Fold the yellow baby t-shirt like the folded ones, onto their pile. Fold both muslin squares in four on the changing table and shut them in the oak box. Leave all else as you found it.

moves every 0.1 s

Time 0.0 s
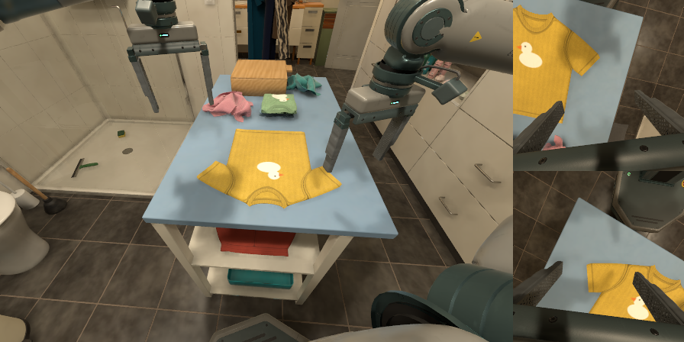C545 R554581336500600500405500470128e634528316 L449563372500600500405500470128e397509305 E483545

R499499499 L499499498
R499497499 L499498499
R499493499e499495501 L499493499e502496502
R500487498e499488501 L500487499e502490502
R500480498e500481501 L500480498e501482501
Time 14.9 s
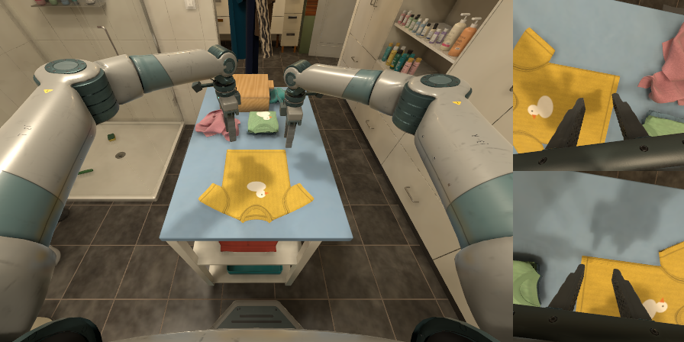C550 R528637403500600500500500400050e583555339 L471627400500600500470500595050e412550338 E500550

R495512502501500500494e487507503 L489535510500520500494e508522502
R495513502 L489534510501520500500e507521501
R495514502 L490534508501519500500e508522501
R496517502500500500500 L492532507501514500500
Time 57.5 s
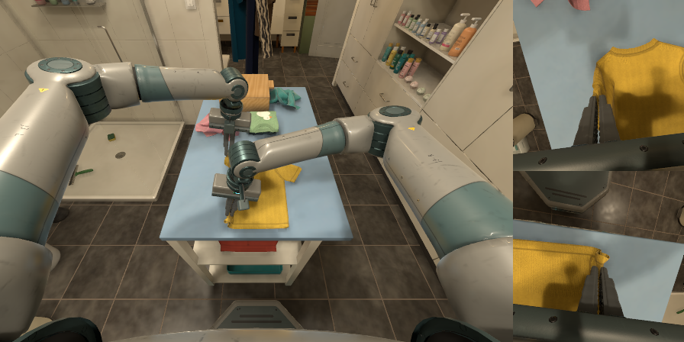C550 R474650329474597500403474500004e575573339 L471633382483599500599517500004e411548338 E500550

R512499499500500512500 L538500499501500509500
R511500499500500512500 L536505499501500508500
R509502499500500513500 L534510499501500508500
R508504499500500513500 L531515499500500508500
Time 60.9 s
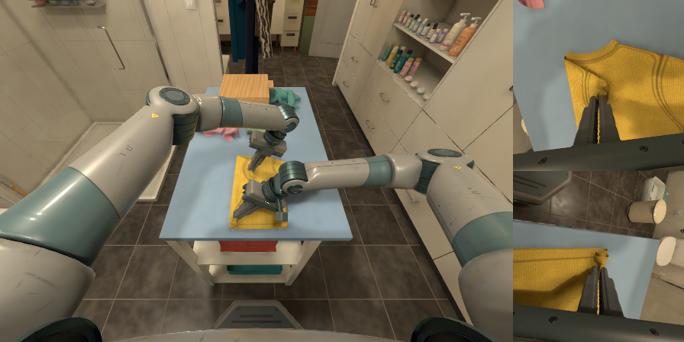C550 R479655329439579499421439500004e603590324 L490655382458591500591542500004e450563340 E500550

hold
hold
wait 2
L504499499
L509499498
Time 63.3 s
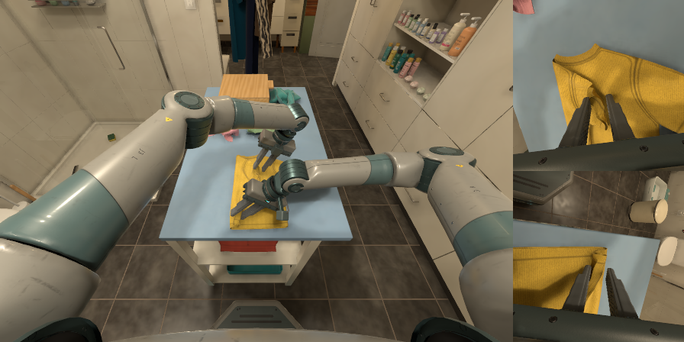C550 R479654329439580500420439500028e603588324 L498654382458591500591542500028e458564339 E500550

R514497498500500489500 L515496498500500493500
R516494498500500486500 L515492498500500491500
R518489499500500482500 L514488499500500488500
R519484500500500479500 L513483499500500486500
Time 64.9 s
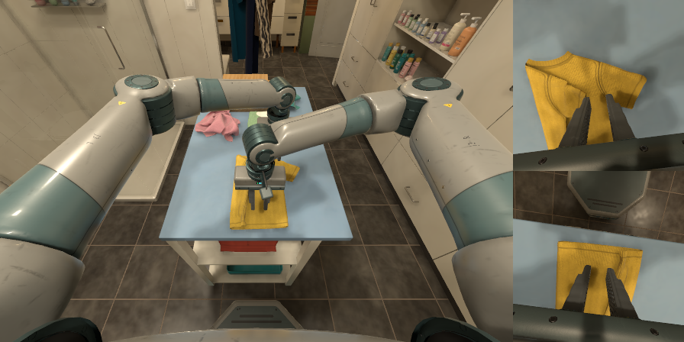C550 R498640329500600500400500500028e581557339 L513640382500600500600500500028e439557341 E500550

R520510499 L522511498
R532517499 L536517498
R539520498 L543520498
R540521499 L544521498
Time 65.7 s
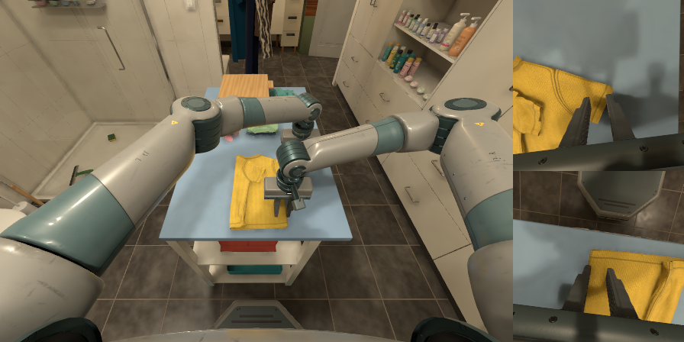C550 R518653329500600500400500500028e599565332 L534653382499600500600501500028e464567337 E500550

R501518499 L500518499e507513495
R499510499 L498510500
R499506499 L499506499
R499503499 L499503499
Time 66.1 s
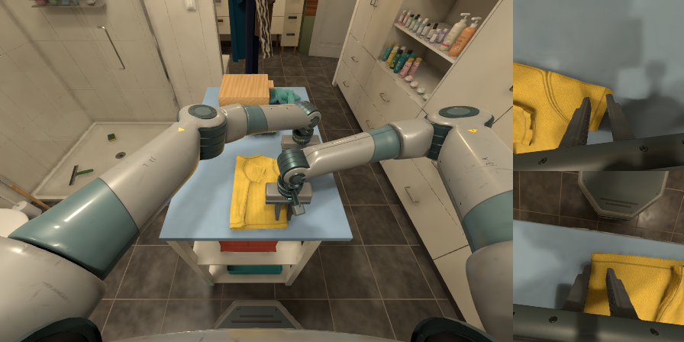C550 R519658329500600500400500500028e600568332 L535658382500600500600500500028e466570336 E500550

hold
hold
R499501499500500500496 L499501499500500500496
hold
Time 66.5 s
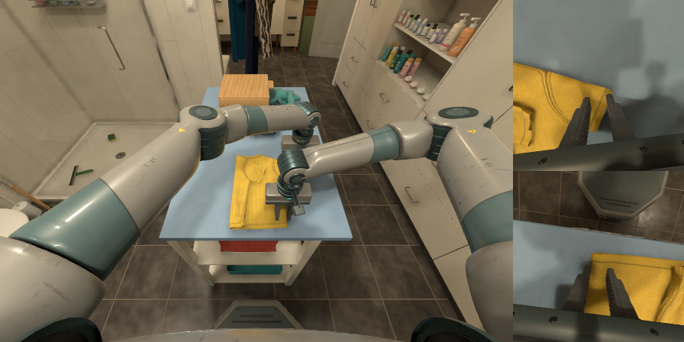C550 R519659329500600500400500500024e600568332 L535659382500600500600500500026e466571336 E500550

hold
hold
R499500499500500500496 L498500498500500500496
hold
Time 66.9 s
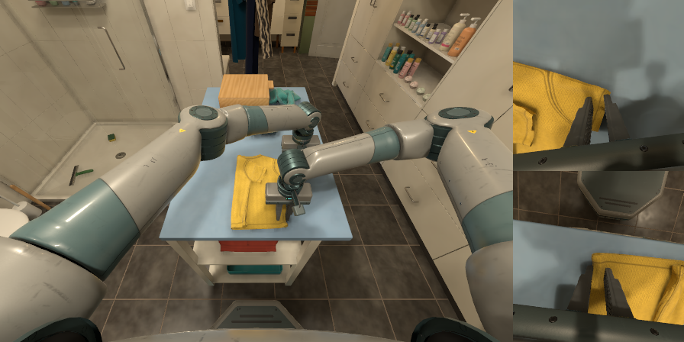C550 R519659329500600500400500500021e600568332 L535659382500600500600500500020e466571336 E500550

R499500499500500499497 L498500498500500500497
hold
L498501499
hold
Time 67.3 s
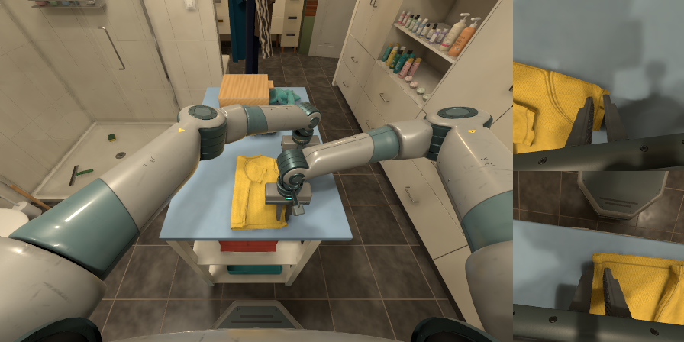C550 R519659329500600500400500500018e600568332 L535659382500600500600500500017e466571336 E500550

R499501499500500500496 L498501499500500500496
hold
R499501499500500500493 L498500499500500500493
R499500499500500500493 L497500499500500500493
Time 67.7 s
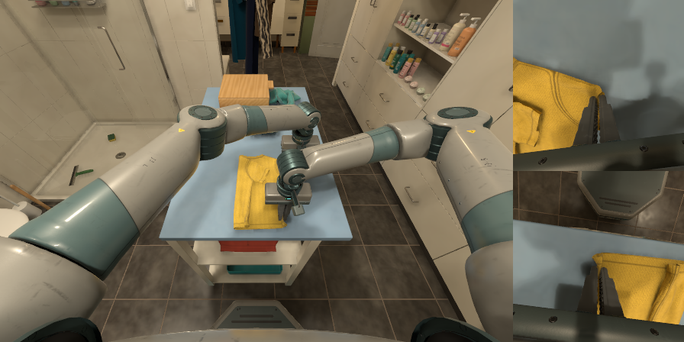C550 R519659329500600500400500500005e600568332 L535659382500600500600500500005e466571336 E500550

hold
hold
hold
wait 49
R499495499 L497488499
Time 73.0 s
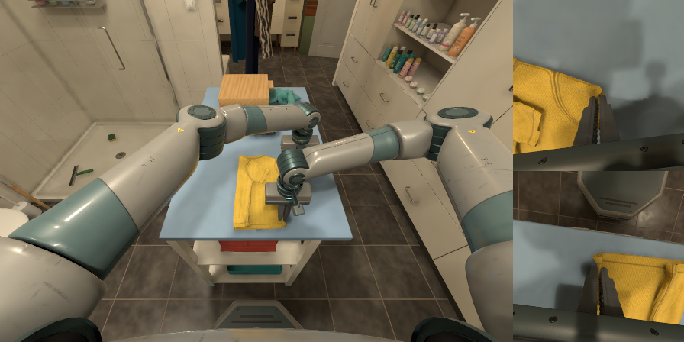C550 R519659329500600500400500500005e600568332 L534659382500600500600500500005e465571336 E500550

R498490499 L495475499
R497487499 L491466499
R495486499500500499500 L488465498500500499500
R494487499500500497500 L484468498500500497500
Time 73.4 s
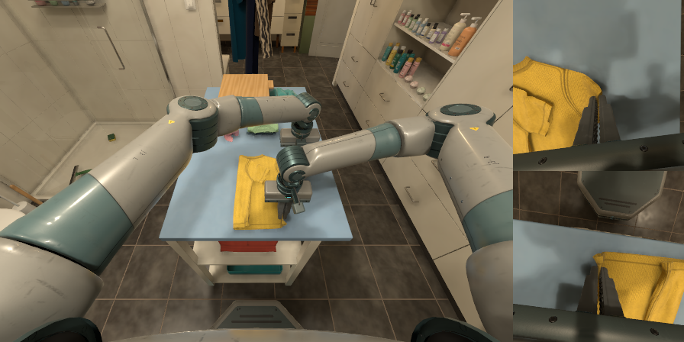C550 R518655329500600500400500500005e599566332 L532650382500600500600500500005e461565338 E500550

R493488499500500494500 L481470498499500493500e463484509
R491489499500500492500 L477473499499500491500
R490489499500500492500 L474476499499500490500
R489491499500500492500 L472479499500500490500
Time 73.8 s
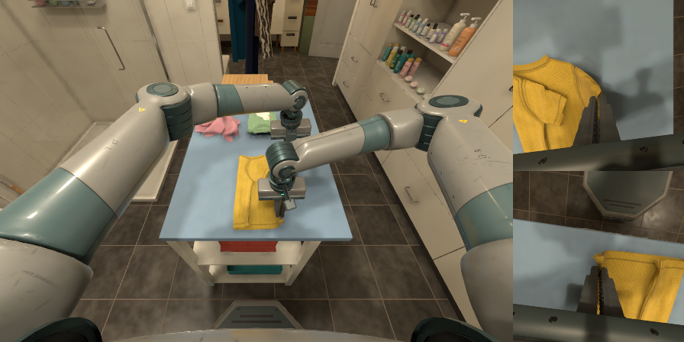C550 R516652329506600500400506500005e592563336 L527642382507600500600493500005e446560341 E500550

R489492499500500492500 L470482498500500490500
R488494499500500491500 L469487498500500490500
R487495499500500491500 L467491499499500490500
R487497499500500491500 L466496499499500490500
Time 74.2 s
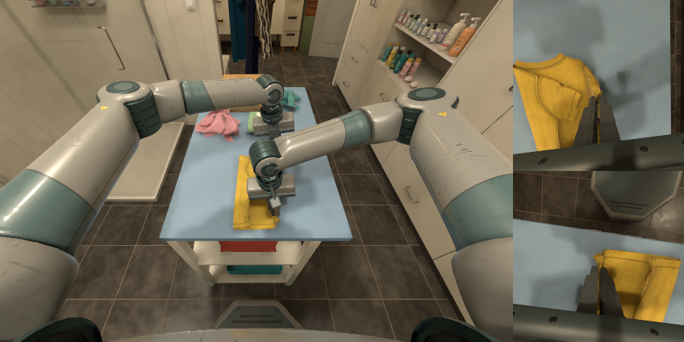C550 R512650329516599500401516500005e581561339 L517637382519598501598481500005e427560341 E500550

R487498499500500492500 L466499499500500490500e452509493
R488500499500500492500 L467504498500500490500
R489501498500500492500 L469508498500500490500
R491503498500500492500 L470512499499500490500
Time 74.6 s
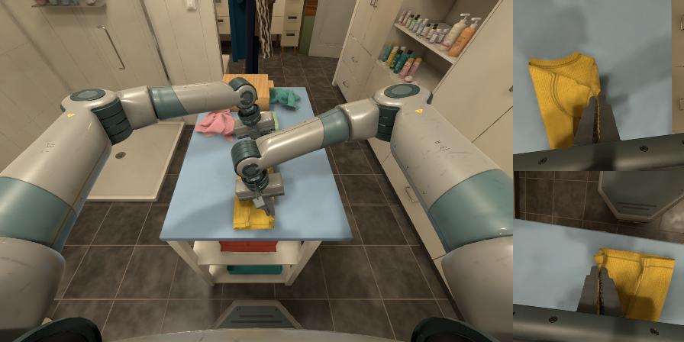C550 R508650329525597500403525500005e570561341 L506637382530595501595470500004e411564338 E500550

R492505498500500492500 L472515499500500490500
R493506499500500492500 L474519499500500491500
R494507499501499492500e471504501 L477522499500500491500
R496508499501500492500e474502501 L481525499500500490500
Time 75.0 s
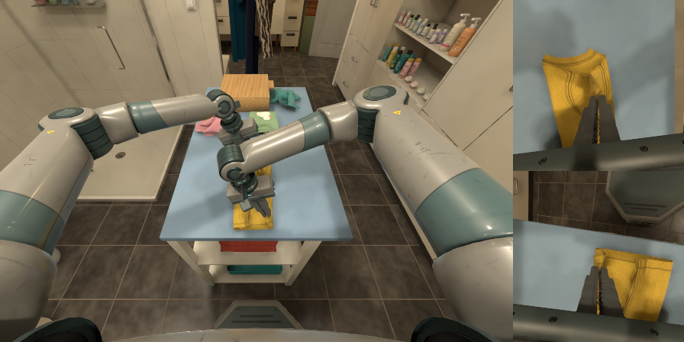C550 R506651329535594500406535500005e561562342 L497642382541591500591459500004e398571332 E500550

R498509499500500492500e476504500 L484527499500500490500e479526485
R500508500 L488526499e488523489
R501506500500500497500 L492522499e495515493
R502504499 L497515499
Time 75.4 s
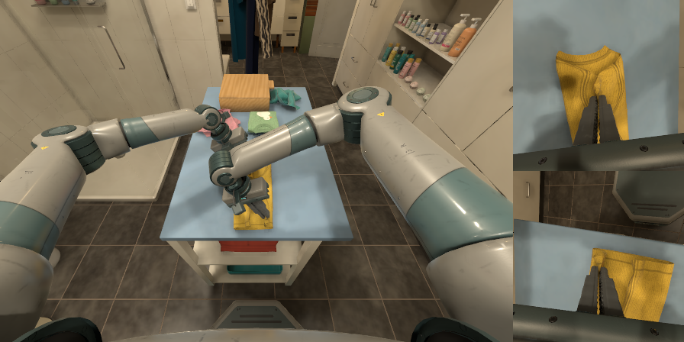C550 R505655329543590500410543500005e555563342 L491652382550587500587450500004e393579328 E500550

hold
hold
hold
hold
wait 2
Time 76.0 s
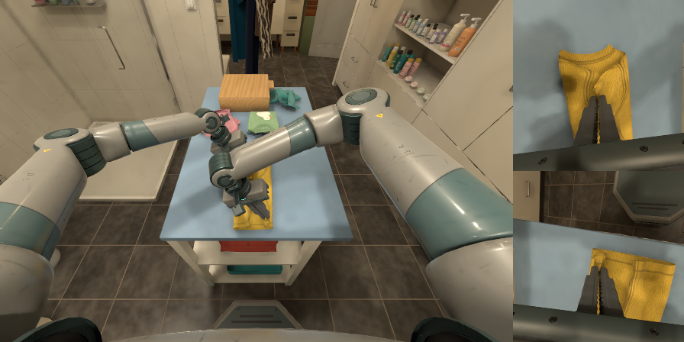C550 R505655329543590500410543500005e554564342 L490654382550587500587450500004e393580328 E500550

R502499499 L502498499
L503498499
hold
hold
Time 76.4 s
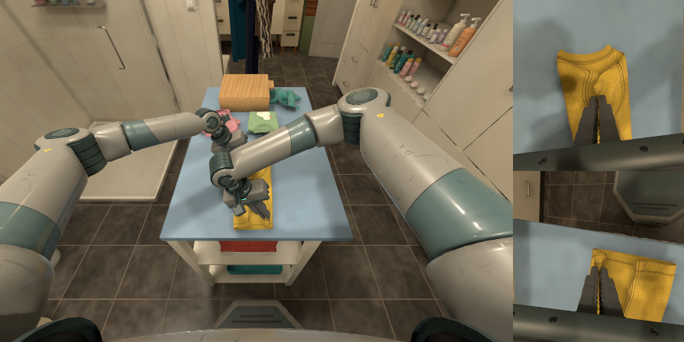C550 R505655329543590500410543500005e555564342 L491654382550587500587450500004e393580328 E500550

hold
hold
R501499499500500500508 L500498499500500500507
R501498499500500500520 L499497499500500500519
R501497499 L498496499
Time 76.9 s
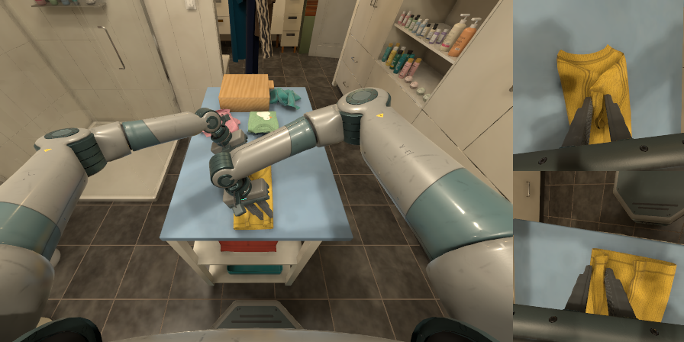C550 R505655329543590500410543500024e555564342 L491654382550587500587450500023e393580328 E500550

R500496499 L497496499
R495496499500500503500 L494496498500500504500
R490497499500500505504 L490497499500500508504
R487497499500500507500 L486496499500500511500
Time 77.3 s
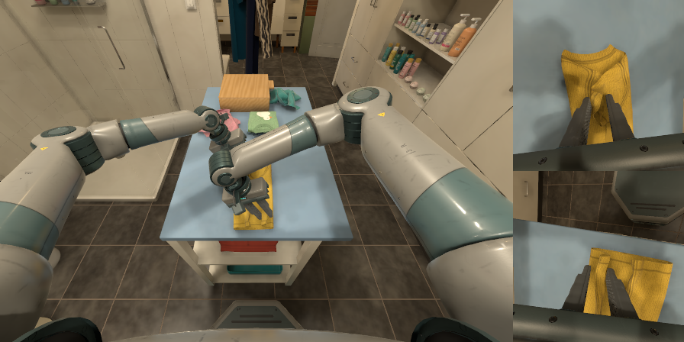C550 R504654329541591500409541500029e555563342 L489653382547588500588453500027e393578328 E500550

R487497499500499508500 L485496499500499512500
R490492500500496510500 L485491501499495513500
R494485501499493512500 L486486502498491515500
R498480503498490514500 L488481503497487516500
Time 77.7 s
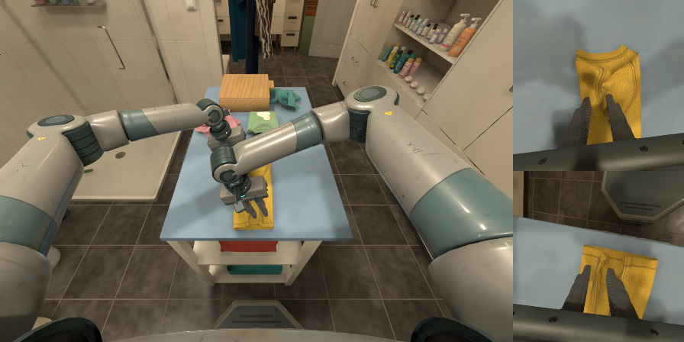C550 R500652329531595501405531496029e559562342 L483651382534594501594466505027e395572330 E500550

R500478503498489515500 L489480504497486517500
R500478503498489515500 L489480504497485517500
R500477502498489515500 L488479504498485517503
R499477503498489515500 L488478503498485516500e526473512
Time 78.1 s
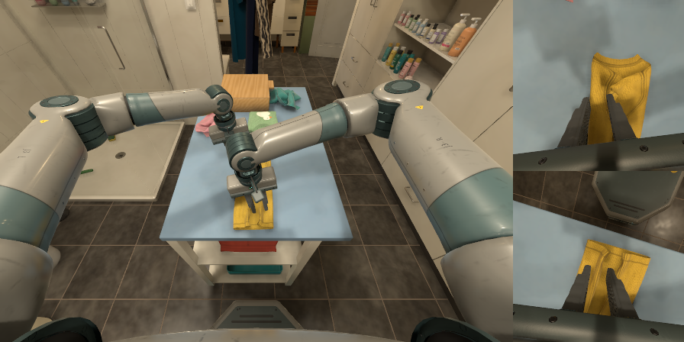C550 R499645331513599501402513483029e572559341 L479644384515599502596486522030e400563334 E500550

R499478503498490514500 L488480502498487515500
R499484501499493510500 L492485501498491511500
hold
hold
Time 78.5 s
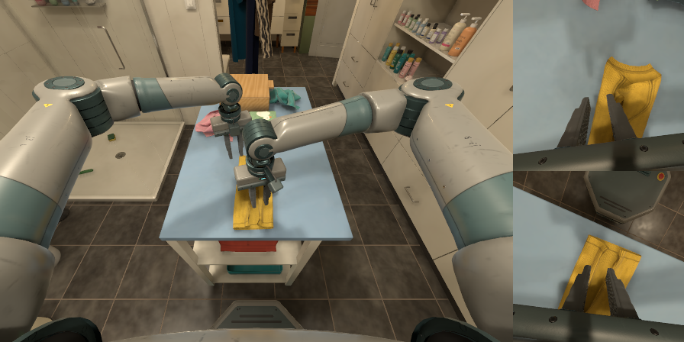C550 R499639332500600500404500474029e581557339 L476638385500600500594500534030e406556337 E500550

hold
L499499499
hold
hold
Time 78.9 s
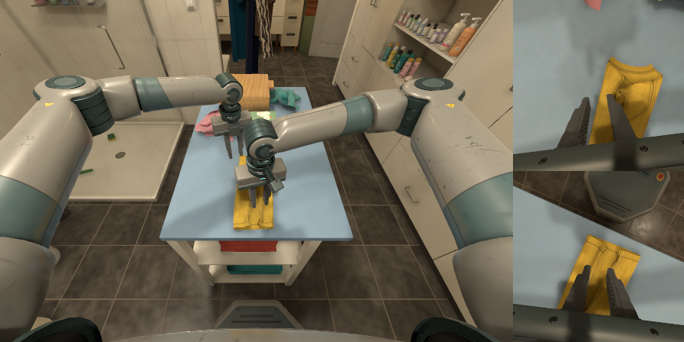C550 R499639331500600500404500474029e582557339 L476638385500600500594500534030e407556337 E500550

R506499509500493501500 L500500502500493499500
R510499519500486501500 L499500505499486498500
R514499527501481502500 L498501508498480497500
R515498529501479502500e519495495 L498500508498479497500
